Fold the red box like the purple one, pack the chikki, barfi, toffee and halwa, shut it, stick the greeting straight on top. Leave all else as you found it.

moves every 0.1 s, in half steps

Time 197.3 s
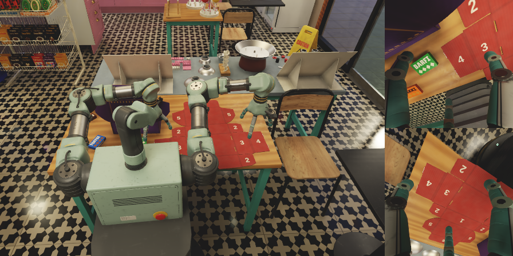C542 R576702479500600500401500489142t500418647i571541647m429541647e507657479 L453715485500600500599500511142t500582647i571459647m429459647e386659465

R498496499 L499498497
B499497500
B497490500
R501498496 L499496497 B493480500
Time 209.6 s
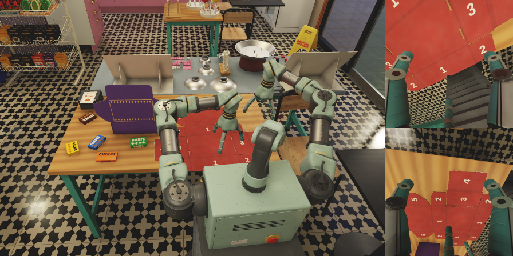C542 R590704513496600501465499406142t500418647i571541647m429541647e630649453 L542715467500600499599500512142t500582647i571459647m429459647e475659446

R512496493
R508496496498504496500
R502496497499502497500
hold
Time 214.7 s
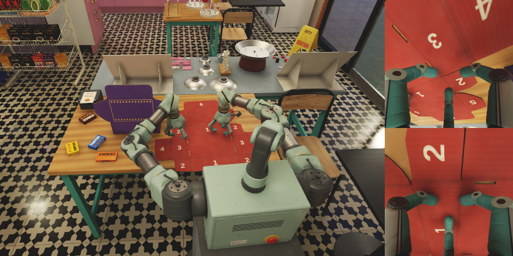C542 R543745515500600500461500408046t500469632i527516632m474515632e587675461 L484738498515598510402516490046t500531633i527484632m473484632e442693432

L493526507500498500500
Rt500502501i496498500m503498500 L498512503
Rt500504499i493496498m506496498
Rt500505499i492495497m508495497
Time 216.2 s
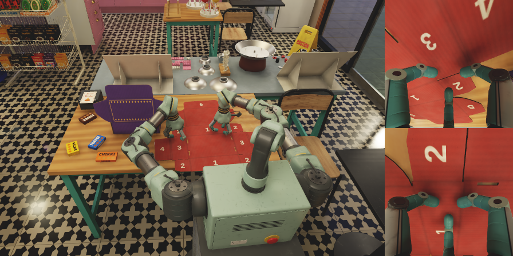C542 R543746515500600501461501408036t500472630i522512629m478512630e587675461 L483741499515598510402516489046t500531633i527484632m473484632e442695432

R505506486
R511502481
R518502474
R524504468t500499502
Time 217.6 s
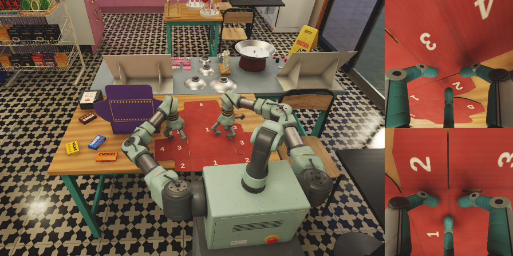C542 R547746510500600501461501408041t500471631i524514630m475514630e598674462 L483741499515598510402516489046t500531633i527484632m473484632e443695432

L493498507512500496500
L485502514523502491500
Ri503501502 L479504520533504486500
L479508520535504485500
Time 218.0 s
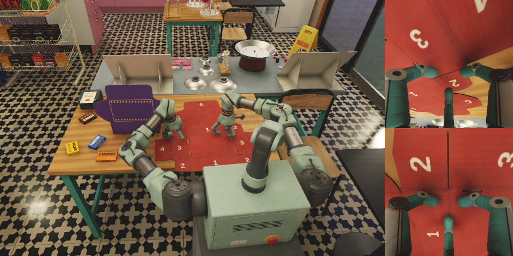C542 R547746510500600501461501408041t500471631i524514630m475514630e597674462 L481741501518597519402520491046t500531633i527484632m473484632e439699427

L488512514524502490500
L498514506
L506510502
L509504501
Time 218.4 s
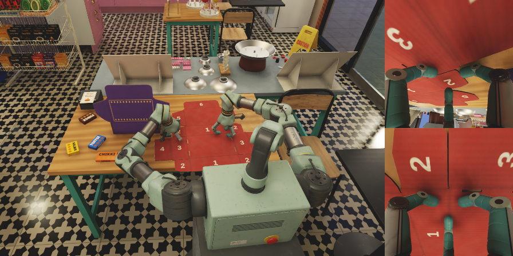C542 R547746510500600501461501408041t500471631i524514630m475514630e598674462 L479743504524592532404526496046t500531632i527484632m473484632e436704423

L514502500
L514502500
L514500500
L513498499
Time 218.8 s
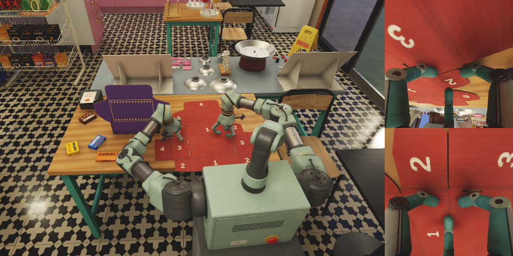C542 R547746510500600501461501408041t500471631i524514630m475514630e597674462 L480743504523592532404526496047t500531632i527484632m473484632e437704424

L511496498t500500501
L510492500
L510486500t500498500
L510480500499502497500
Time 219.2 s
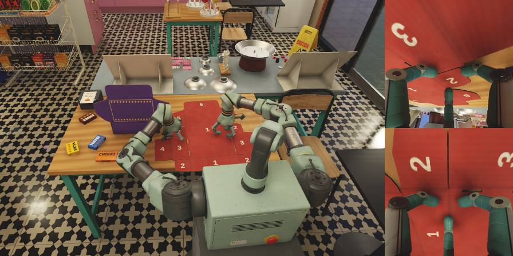C542 R547746510500600501461501408041t500471631i524514630m475514630e597674462 L481742504523592531404526495048t500534634i527484632m473484632e437704424

L510470500501504491500t500496499
L513462499502504487500t500495498
L519454501501504488500t500494498
L530450501501502496500
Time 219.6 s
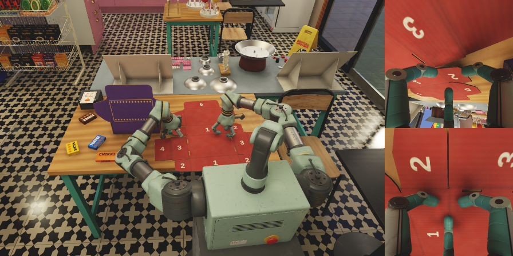C542 R547746510500600501461501408041t500471631i524514630m475514630e598674462 L482737504529590532405532497048t500534634i527484632m473484632e436702424

L544448503499500502500t500493497
L557452505493498507500
L571460509477498509500
R503514495 L581474512463498509500t500495500
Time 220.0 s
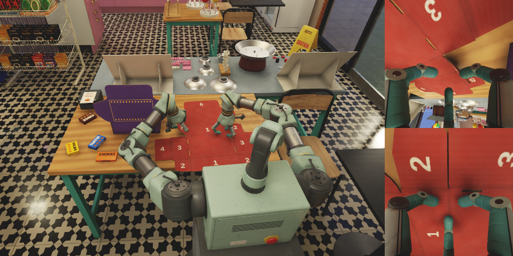C542 R547746510500600501461501408041t500471631i524514630m475514630e598674462 L489728506526592528404528495045t500529630i527484632m473484632e441695431

L588488513453498509500t500498501
L589504512455498513500t500501503
L585518510469498518500t500504504
L580534506485498519500t500505504
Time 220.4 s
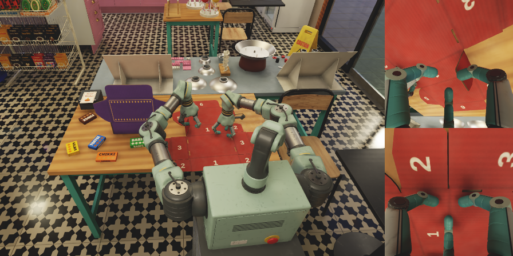C542 R547746510500600501461500408041t500471631i524514630m475514630e597674462 L505727508519598504403519488042t500525629i527484632m473484632e463683444

L574548504495500518500t500506504
L563554504499500516500t500505503
L545554504499500512500t500504502
L529550503500500507500
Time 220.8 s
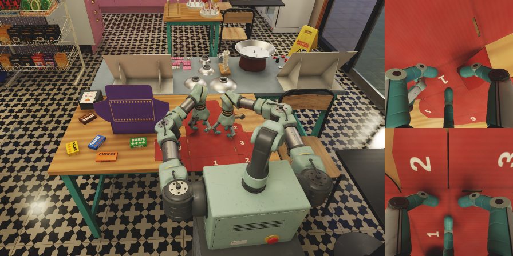C542 R547746510500600501461500408041t500471631i524514630m475514630e597674462 L516736509508600501401509487047t500532634i527484632m473484632e477684447

L517540500
L510528500
hold
L499496497500500500500t500499500
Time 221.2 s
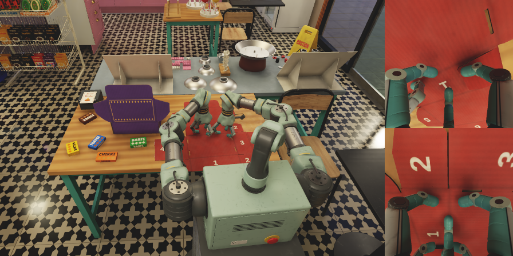C542 R547746510500600501461501408041t500471631i524514630m475514630e597674462 L518742509507600501401507487048t500533633i527484632m473484632e480687447

L491470496
L476446496
L454428493501500496500t500499500
R506500495498502499500 L443424491500502493500
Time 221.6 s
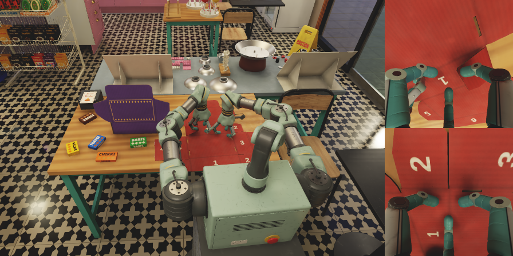C542 R547746510499600501461500408041t500471631i524514630m475514630e597674462 L514735509507600501401507487047t500532634i527484632m473484632e475683447

R513464499497512501500 L448414491502508494500
R527436504496532502500 L465412495501522498500t500500499
R544432513496558507500t500499501i501501501m499501501 L479428498502548504500
R562454515493580510500 L488454499503570507500
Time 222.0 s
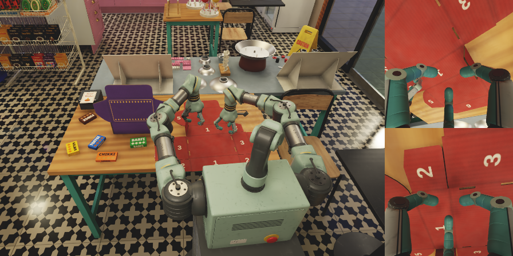C542 R551738511498600499446498416045t500470632i526515632m474515632e601669461 L506720508509600501400509501047t500531633i527484632m473484632e468673446

R572478522492592512500 L493480503503584509500
R572490525492594512500 L495496504503588509500
R571502524490594510500 L497504505503588509500
R561516520492584509500 L496516502504582508500
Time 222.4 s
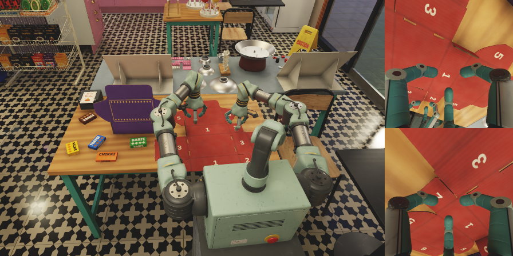C542 R563735516490599497409489460045t500469633i526515632m473515633e612670461 L505719509504600499414504552047t500531633i527484632m473484632e472668447

R541538511496560507500 L497548501503572507500
R521548505498532503500 L496582499501554506500
R507534500 L498612499501530503500
L498612499
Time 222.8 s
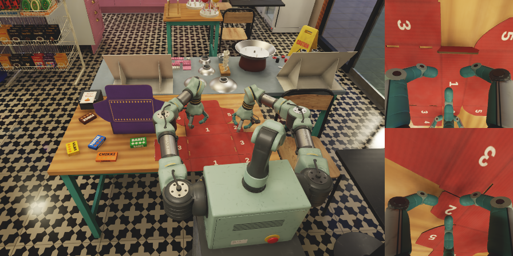C542 R569743518486599498402486487045t500469633i526515632m473515633e616676460 L505731510500600499439500579047t500531633i527484632m473484632e473674447

L499590497
R499496494501500498500 L499560494
L501540496
L501528496
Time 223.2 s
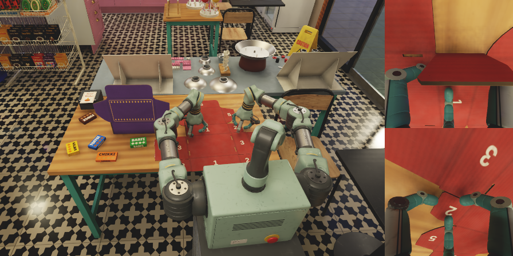C542 R569743518486599498402486487045t500469633i526515632m473515633e616676460 L505745510500600500439500579047t500531632i527484632m473484632e473682447

L499518497t500501501
Lt500499501i497502500m503502500
Lt500496500i493504499m506504499
Lt500494499i491505497m508505497
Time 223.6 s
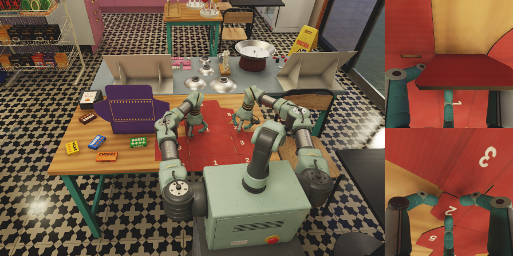C542 R569743518486599498402486487045t500469633i526515632m473515633e615676460 L505746510500600501439499579042t500530631i525486631m476485631e474683447

Li493504498m506504498
Lt500498500i499501500m501501500
Lt500500502i503498502m497499502
R501496498 Lt500502503i504497503m496498503
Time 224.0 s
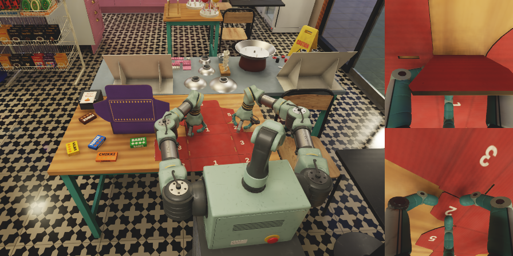C542 R569743518486599498402486487045t500469633i526515632m473515633e615676460 L504746511500600501439499579032t500527629i519489629m481489629e474683447

Li505497503m495497503
R501498498 Lt500503503i505497503m495497503
Lm495497503
hold
Li504497503m495497503
hold
R499504497 Li504497503
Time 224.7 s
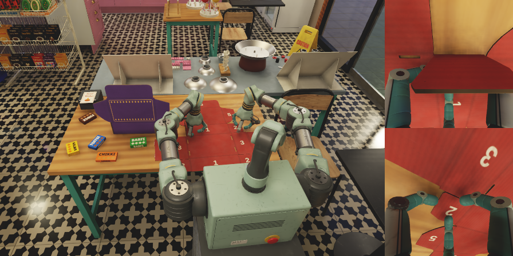C542 R569743518486599498402486487045t500469633i526515632m473515633e616676460 L505746511500600501439499579036t500528630i522488629m478488630e474683447

R499512497
R497514498
R494508498 Li504497503
R489500498
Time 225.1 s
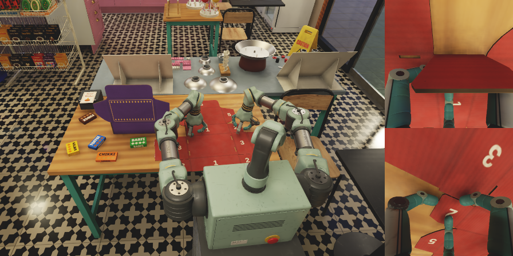C542 R569745518486599498402486487045t500469632i526515632m473515633e615677460 L505746511500600501439499579037t500528630i522488630m478487630e474683447

R488500497
R489498495
R491498496
R492494497499500504500
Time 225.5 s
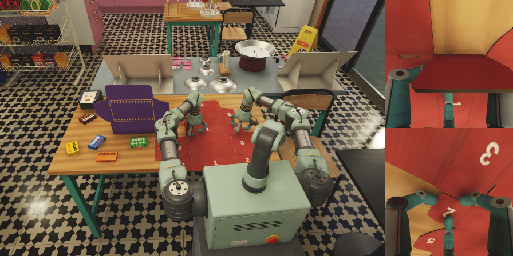C542 R567745518487599498402487487047t500467633i526515632m473515633e614677460 L505746511500600501439499579037t500528630i522488630m478487630e474683447

R495490497499500509500
R495484497499500516500
R497476498497500522500t500503499
R495468497496500527500t500504499
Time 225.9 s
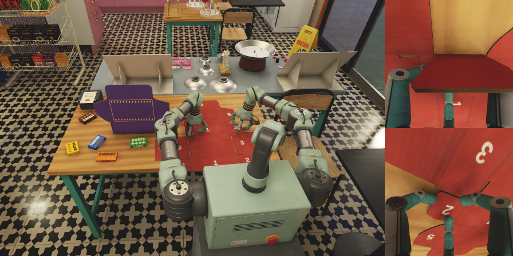C542 R567742518477597497403477488048t500466634i526515632m473515633e617677460 L505746511500600501439499579037t500528630i522488630m478487630e474683447

R495462497495500528500t500505498
R486456495498500521500t500506498
R477452494
R464448493499498502500t500507498
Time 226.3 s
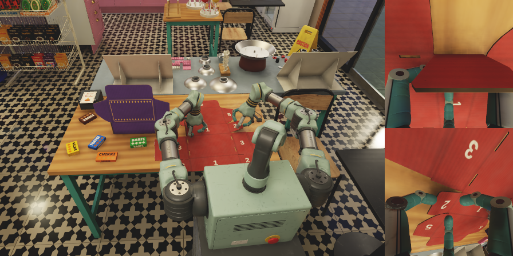C542 R566734518467594496406467489047t500467633i526515632m473515633e621676459 L505746511500600501439499579037t500528630i522488630m478487630e474683447

R451448491501498496500
R436454488500498490500t500507498
R424466487502500487500
R417482487501500484500
